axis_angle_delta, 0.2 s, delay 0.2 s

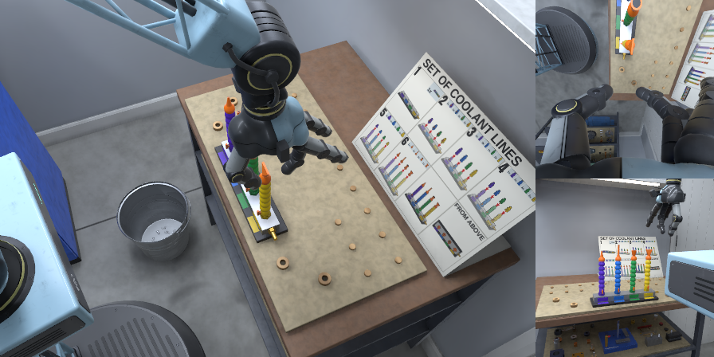R 539 -87 327, 7 1 -100, 99 -15 7, 39, tips 0 -32 176, 30 121 160, 0 30 178, -30 120 162. Base. Camera 297 -450 957, 30 47 -83, 84 -54 0

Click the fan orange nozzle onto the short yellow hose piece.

position: -1.1 -2.5 -0.6; rotation: -0.31 0.95 -0.02 0.7; gripper: 4.0; thumb: 0.0 -0.1 0.0; index: 0.0 0.4 -0.3; middle: 0.0 0.0 0.0; ring: 0.0 0.5 -0.4
base: 0.0 0.0 0.0
